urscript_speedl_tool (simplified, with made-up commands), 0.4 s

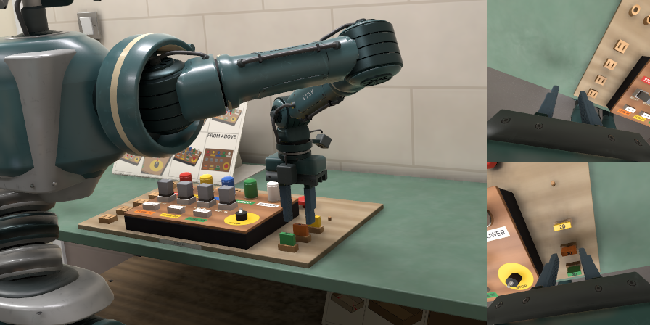R 67 466 1312, 0 100 0, 84 0 -55, 39. L -430 367 1622, 0 100 0, 92 0 -40, 38. Base. Camera 530, -2 26 97, 100 9 0

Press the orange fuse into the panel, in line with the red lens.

right: speedl(in_tool([0.007, 0.004, 0.051, 0.00, 0.00, 0.00]), a=5)
right: rq_move(165)
left: speedl(in_tool([0.000, 0.000, 0.000, 0.00, 0.00, 0.00]), a=5)
left: rq_move(167)
set_base([0.000, 0.000, 0.000])
